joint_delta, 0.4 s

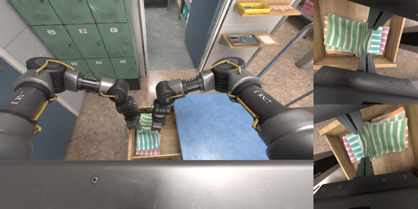R joints 75 3 -111 99 -59 -12 98, 366 16 883, -12 19 -97, 99 -9 -14, 3. L joints 76 21 -113 109 -57 -11 79, 373 101 884, -15 -19 -97, -99 8 14, 3. Torso joints 865. Base. Head 0 58. Camera 119 -1 1546, 53 0 -85, 0 -100 0

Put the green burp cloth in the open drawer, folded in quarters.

R492497491424519558449501 L491486497412508565432501 B500500500 E500500
